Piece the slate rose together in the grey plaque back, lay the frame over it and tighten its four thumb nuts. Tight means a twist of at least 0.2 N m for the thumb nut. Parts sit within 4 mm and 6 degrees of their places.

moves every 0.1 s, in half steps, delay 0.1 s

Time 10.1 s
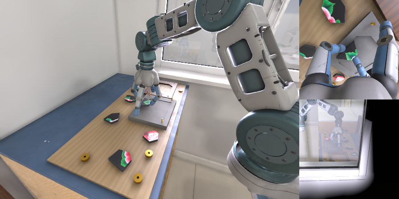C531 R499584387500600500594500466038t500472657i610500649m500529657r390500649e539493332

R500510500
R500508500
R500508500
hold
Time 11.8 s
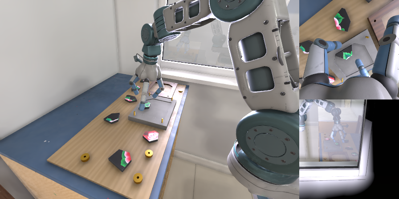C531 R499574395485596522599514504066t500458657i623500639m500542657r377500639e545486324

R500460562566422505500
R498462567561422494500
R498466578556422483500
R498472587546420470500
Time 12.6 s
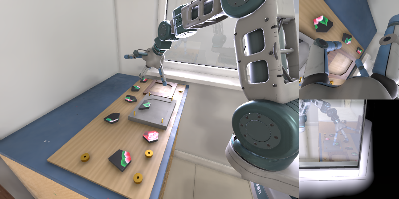C531 R497561429464581547527461588066t500458657i624500638m500542657r376500638e552487337

R497490541515462480500
R498494521508482490500
hold
hold
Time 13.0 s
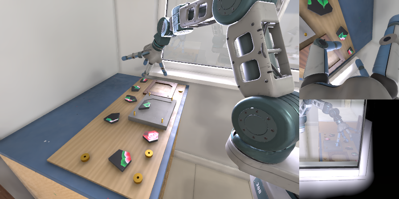C531 R496560435464581547507452588066t500458657i624500638m500542657r376500638e552490342

hold
hold
R499500498
R497500497 B500500499
R499500498 B500500498
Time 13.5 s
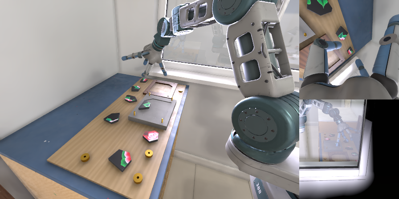C531 R496560435464581547507452588066t500458657i624500638m500542657r376500638e551489342

R499500498500498500500 B500500497
R498500496 B500500496
R497500497 B500500496
R494500496 B500500495
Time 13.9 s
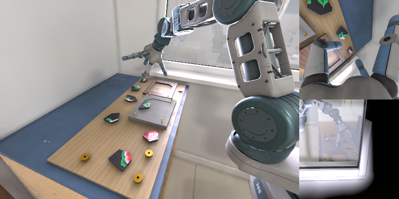C531 R497560435464581547507452588066t500458657i624500638m500542657r376500638e552489342

R490500493500498500500 B500500494
R490500492 B500500494
R489500490500498500500 B500500493
R486500489500498500500 B500500493
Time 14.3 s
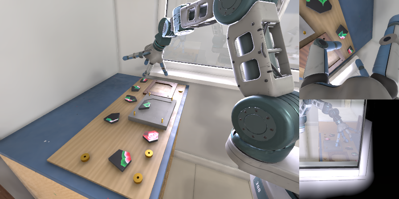C531 R497560436464581547508452588066t500458657i624500638m500542657r376500638e552489343

R483500488500496500500 B500500492
R483500486 B500500491
R483500486500496500500 B500500490
R482500484 B500500490
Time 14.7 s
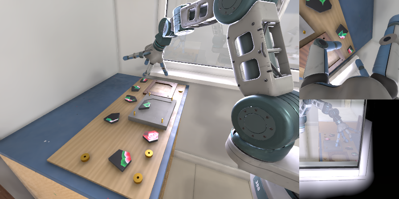C531 R498560436464580547508452587066t500458657i624500638m500542657r376500638e553489343

R479500483500496500500 B500500490
R476498480500496500500 B500500489
R476498480500494500500 B500500488
R476500480 B500500487
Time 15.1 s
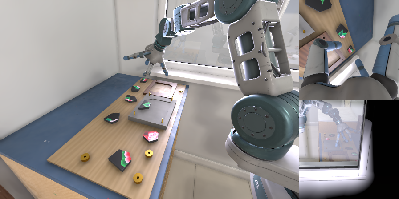C531 R498560436464580547509452587066t500458657i624500638m500542657r376500638e553489343

R476500480500496500500 B500500487
R472500477498494501500 B500500487
R471500476498494501500 B500500486
R470500476500494500500 B500500485
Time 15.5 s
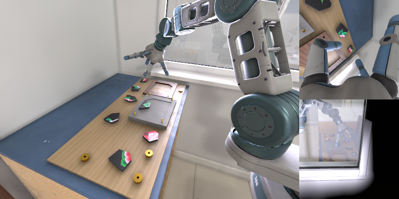C531 R499560437464581547509453588066t500458657i624500638m500542657r376500638e554488344

R469500475500494500500 B500500484
R468500473500494500500 B500500484
R466500474500494500500 B500500483
R463500471500492500500 B500500483
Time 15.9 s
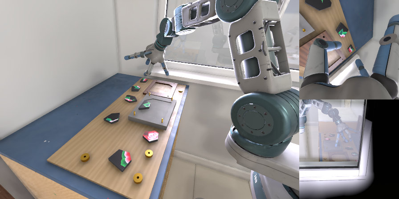C531 R499560437465581547509453588066t500458657i624500638m500542657r376500638e554488344

R463500471500492500500 B500500483
R463498471500492500500 B500500482
R462498469500492500500 B500500481
R459500468500492500500 B500500481
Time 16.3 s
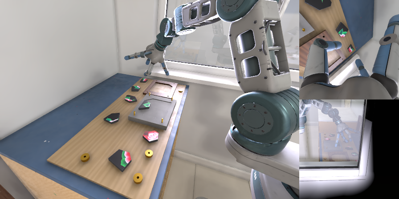C531 R499560437464581547509453588066t500458657i624500638m500542657r376500638e555488345

R458500466500492500500 B500500481
R457500464500492500500 B500500480
R457500464500492500500 B500500479
R456500465500492500500 B500500479
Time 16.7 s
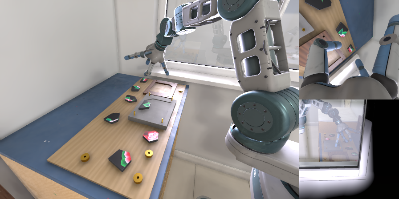C531 R499560437464581547509453588066t500458657i624500638m500542657r376500638e555487345

R455500463500492500500 B500500479
R455500463500492500500 B500500479
R454500462500490500500 B500500478
R451500461500490500500 B500500478
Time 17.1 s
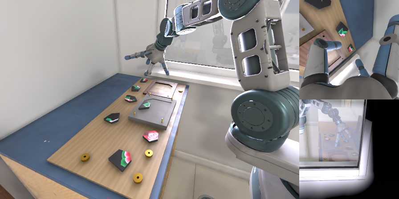C531 R500560437465581548509452587066t500458657i624500638m500542657r376500638e556487346

R451500461500490500500 B500500477
R450500461500490500500 B500500477
R451500461500490500500 B500500477
R449500460498490501500 B500500477
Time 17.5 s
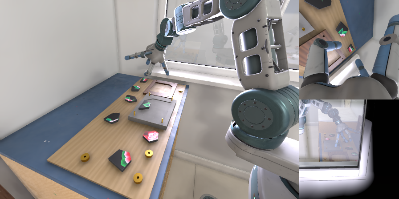C531 R500560438465581548509452587066t500458657i624500638m500542657r376500638e557486346

R448500458500490500500 B500500476
R448500458500490500500 B500500476
R448500458500490500500 B500500476
R448500458500490500500e477502478 B500500475
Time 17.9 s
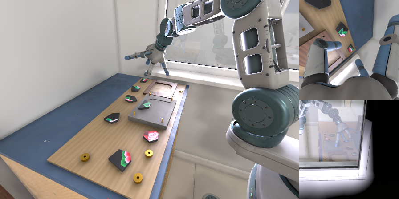C531 R500560437465581547509453588066t500458657i624500638m500542657r376500638e558486347

R445500457500490500500 B500500475
R444500455500490500500 B500500475
R444500455500490500500 B500500475
R447500456500490500500 B500500475
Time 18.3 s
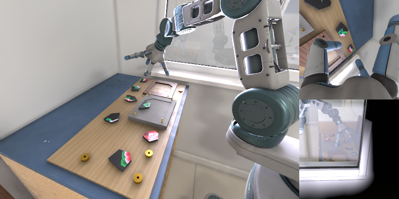C531 R499560437465581548509452587066t500458657i624500638m500542657r376500638e558486347

R444498455500488500500 B500500475
R444498453500488500500 B500500475
R444500455500488500500 B500500475
R444500455500490500500 B500500475
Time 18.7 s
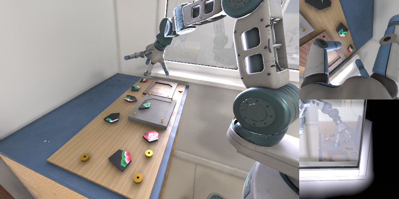C531 R499560437465581547509452587066t500458657i624500638m500542657r376500638e559486348

R444500455498490501500 B500500474
R444500455500490500500 B500500474
R444500455500488500500 B500500475
R444500453500488500500 B500500475
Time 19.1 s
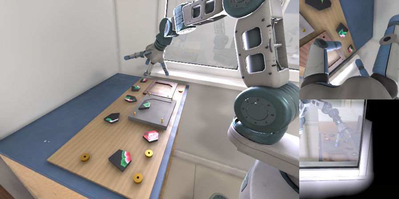C531 R499560437465581548509452587066t500458657i624500638m500542657r376500638e560486348

R443500451500488500500 B500500475
R444500455500490500500 B500500474
R444500455500490500500 B500500475
R444500455500490500500 B500500475
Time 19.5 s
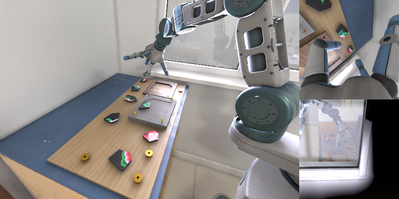C531 R498560436464581547509452588066t500458657i624500638m500542657r376500638e560485349

R444500453500488500500 B500500475
R446500454500488500500 B500500475
R446500454500490500500 B500500475
R446500454498490501500 B500500476
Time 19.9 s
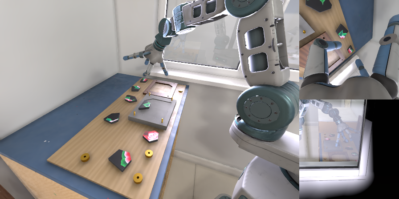C531 R498560436464581547508452588066t500458657i624500638m500542657r376500638e561485349

R444500455498488501500 B500500476
R447500456500490500500 B500500476
R447500456500490500500 B500500476
R446500454500490500500 B500500477
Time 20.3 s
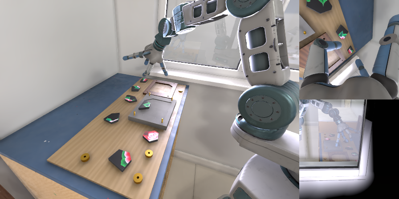C531 R497560436464581547508453588066t500458657i624500638m500542657r376500638e562485350

R448500458500490500500 B500500477
R450500457500490500500 B500500477
R451498459500490500500 B500500477
R450498457500490500500 B500500477
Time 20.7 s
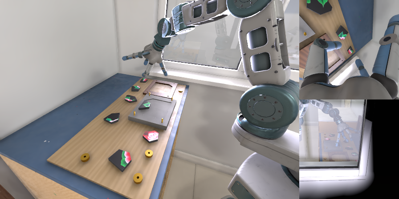C531 R497560435464581547508453588066t500458657i624500638m500542657r376500638e563485350

R451500459500490500500 B500500478
R451500459501490502500 B500500479
R451500459501490502500 B500500479
R453500460500490500500 B500500479
